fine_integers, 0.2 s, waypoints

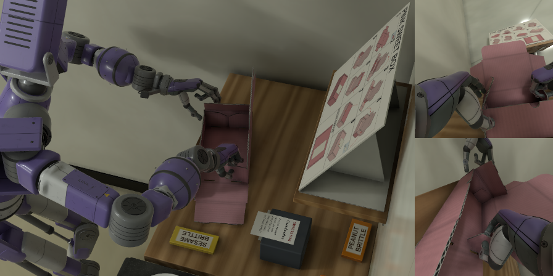R 599 -79 873, 43 -7 -90, 50 85 17, 0, tips 15 37 105, 19 50 108, 7 46 61, -10 43 56. L 550 142 918, 54 -53 -66, -79 -4 -61, 58, tips 14 -11 124, 23 -85 125, 6 -82 125, -10 -40 66. Base. Camera 418 -1266 2304, 6 68 -73, 99 -13 -4
59947,-7855,87296,7548,25896,730,0,1515,3675,10520,1937,5010,10840,673,4647,6098,-1022,4324,5556,55036,14187,91777,-18165,21238,-12692,5819,1444,-1067,12434,2308,-8524,12508,616,-8247,12488,-993,-4043,6577,0,0,0

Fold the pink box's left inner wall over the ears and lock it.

59830,-7931,85687,7551,26075,674,8,2160,5928,8934,2434,2968,8991,673,4533,6241,-1018,4247,5629,55428,13917,91551,-18256,21315,-12092,5808,1451,-1030,12433,2372,-8465,12520,611,-8230,12487,-991,-4044,6589,0,9,3
